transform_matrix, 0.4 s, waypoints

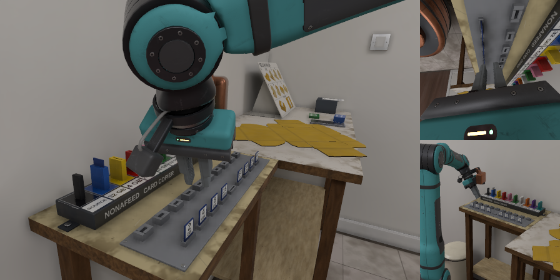R 586 156 88, 12 -49 -86, 97 23 0, 16. Camera 415 482 258, 41 -87 -29, -90 -44 4
matrix: -0.194 0.974 0.118 0.586 0.843 0.226 -0.488 0.156 -0.502 0.005 -0.865 0.088; gripper: 0.016

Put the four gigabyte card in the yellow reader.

matrix: -0.008 1.000 0.003 0.576 0.866 0.008 -0.499 0.155 -0.499 -0.001 -0.866 0.059
